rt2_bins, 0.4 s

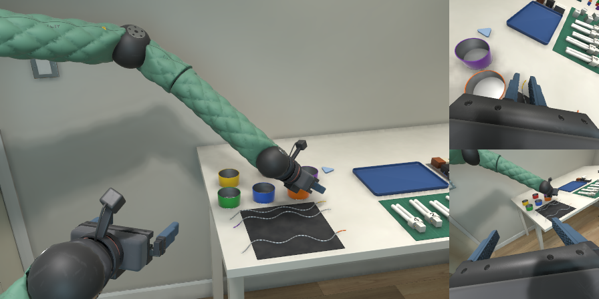R 605 -76 1059, 30 91 -27, 95 -32 -3, 110. L 1060 393 833, 72 32 -61, 40 -92 0, 20. Camera 712 -689 1467, 6 91 -41, 100 -8 -3

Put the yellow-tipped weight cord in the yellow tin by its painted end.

0 128 128 128 128 128 128 0 137 126 112 128 127 128 209
